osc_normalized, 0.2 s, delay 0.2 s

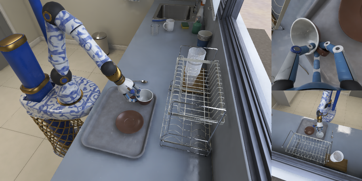R 480 41 955, 47 18 -87, -82 -29 -50, 12, tips 0 -12 147, 14 8 147, -12 7 147. Camera 671 -597 1660, -20 68 -70, 97 26 -3

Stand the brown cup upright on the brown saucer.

[0.000, 0.000, 0.000, 0.000, 0.000, 0.000, 1.00, 0.000, 0.106, -0.054, -0.132, -0.080, -0.090, 0.124, -0.074, -0.085]
